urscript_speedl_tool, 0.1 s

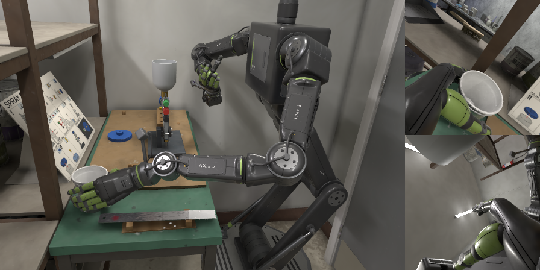R 47 188 1097, 25 -93 -27, -49 12 -86, 96, tips 15 -12 123, 23 105 124, 6 107 125, -10 40 66, -21 39 59. L -281 459 690, -73 44 52, 57 -2 82, 96, tips 15 13 123, 21 -106 124, 4 -107 125, -13 -107 122, -28 -104 102. Base. Camera 534, 2 40 92, 100 -4 0

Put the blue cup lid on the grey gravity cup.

speedl(in_tool([0.000, 0.000, 0.000, 0.00, 0.00, 0.00]), a=5) # right
rq_move(0) # right
set_thumb([0.000, 0.000, 0.000]) # right
set_index([0.000, 0.000, 0.000]) # right
set_middle([0.000, 0.000, 0.000]) # right
set_ring([0.000, 0.000, 0.000]) # right
set_little([0.000, 0.000, 0.000]) # right
speedl(in_tool([-0.006, -0.004, -0.178, 0.00, 0.00, 0.00]), a=5) # left
rq_move(0) # left
set_thumb([0.000, 0.000, 0.000]) # left
set_index([0.000, 0.000, 0.000]) # left
set_middle([0.000, 0.000, 0.000]) # left
set_ring([0.000, 0.000, 0.000]) # left
set_little([0.000, 0.000, 0.000]) # left
set_base([0.000, 0.000, 0.00])
